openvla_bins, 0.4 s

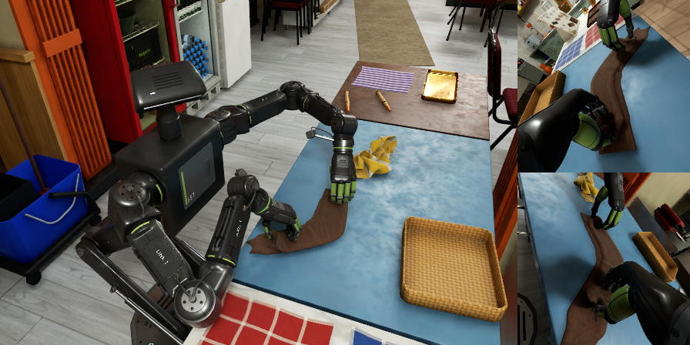R 59 173 1194, 1 82 58, 96 -17 23, 35, tips 15 22 124, 21 71 125, 4 71 125, -12 72 121, -27 74 109. L 242 71 1332, 2 81 59, 11 -59 80, 34, tips 15 -22 125, 21 -71 125, 4 -72 125, -12 -72 121, -28 -74 109. Base. Camera 1661, -3 -82 -58

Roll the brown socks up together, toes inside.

128 123 124 128 129 127 91 128 128 128 128 128 128 128 128 128 128 128 128 128 128 128 127 123 124 128 128 128 91 128 128 128 128 128 128 128 128 128 128 128 128 128 128 128 128 128 128
